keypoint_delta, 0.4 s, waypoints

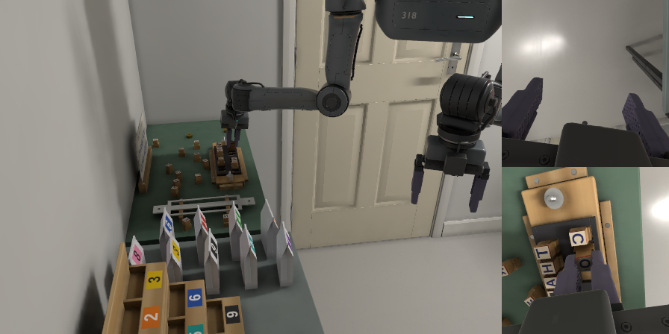R -84 710 1470, -13 98 15, 98 11 14, 17. L 359 482 726, 0 100 0, -95 0 30, 94. Base. Camera 773, -1 48 87, 100 2 0

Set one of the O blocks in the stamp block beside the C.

R480505523538508466522500464 L500500500 B500500500
